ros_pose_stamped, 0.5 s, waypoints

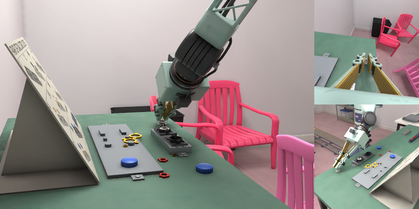R 964 623 37, 79 -1 -61, -1 -100 0, 10. Camera -75 957 293, 94 -28 -21, -29 -96 2
pose: {position: {x: 0.9644, y: 0.6233, z: 0.0367}, orientation: {x: 0.897, y: -0.007, z: 0.443, w: 0.001}}
gripper: {position: 0.0103}

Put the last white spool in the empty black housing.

pose: {position: {x: 0.9625, y: 0.6238, z: 0.0536}, orientation: {x: 0.897, y: -0.007, z: 0.442, w: 0.001}}
gripper: {position: 0.0000}
